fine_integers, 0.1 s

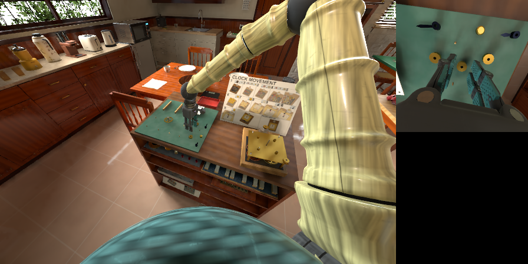R 729 -35 52, -1 0 -100, -77 63 1, 36. Base. Camera 131 -9 606, 70 -8 -71, -11 -99 0
72858,-3536,5162,13411,-28296,-86,3581,0,0,0

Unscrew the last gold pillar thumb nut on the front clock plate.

71249,-5485,7637,10767,-29409,-105,3581,3,0,-3
